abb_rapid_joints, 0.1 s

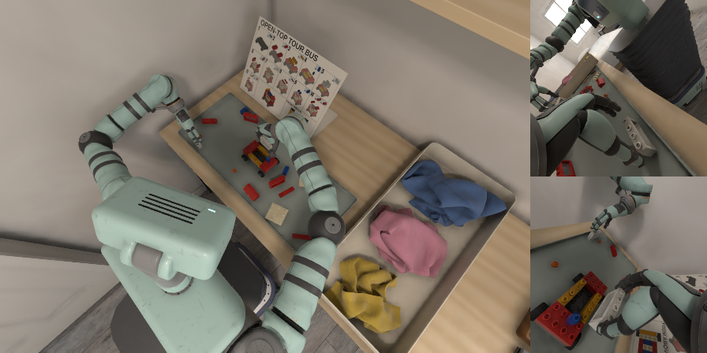R joints 103 9 -65 57 115 -71 -3, 530 205 122, 0 0 -100, 5 100 0, 58, tips 13 5 105, 20 76 105, 6 76 105. L joints -2 80 21 96 157 -116 -49, 365 465 69, 0 0 -100, 5 100 0, 74, tips 12 4 105, 20 -82 105, 5 -82 106. Torso joints 153. Base. Camera 227 -146 897, 24 31 -92, 72 -69 -4
T_ROB_R: MoveAbsJ [103.0,9.4,-64.5,56.5,114.8,-71.2,-3.5], vmax, fine, tool0;
T_ROB_R: g_MoveTo 58.5;
T_ROB_R: Set_thumb [12.7,4.9,104.6];
T_ROB_R: Set_index [19.8,75.9,105.4];
T_ROB_R: Set_middle [5.5,76.0,105.2];
T_ROB_L: MoveAbsJ [-2.0,79.6,20.5,95.9,156.5,-116.1,-49.1], vmax, fine, tool0;
T_ROB_L: g_MoveTo 73.8;
T_ROB_L: Set_thumb [12.4,4.0,104.9];
T_ROB_L: Set_index [20.3,-82.5,105.3];
T_ROB_L: Set_middle [5.4,-82.2,105.6];
Set_torso [153.1];
Set_base [0.0,0.0,0.0];

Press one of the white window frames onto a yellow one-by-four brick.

T_ROB_R: MoveAbsJ [103.0,8.4,-64.6,57.0,114.8,-71.4,-3.4], vmax, fine, tool0;
T_ROB_R: g_MoveTo 44.0;
T_ROB_R: Set_thumb [13.5,23.3,103.2];
T_ROB_R: Set_index [19.3,66.9,105.5];
T_ROB_R: Set_middle [5.3,66.6,104.4];
T_ROB_L: g_MoveTo 73.9;
T_ROB_L: Set_thumb [12.5,4.6,104.8];
T_ROB_L: Set_index [20.2,-82.7,105.3];
T_ROB_L: Set_middle [5.3,-82.4,105.6];
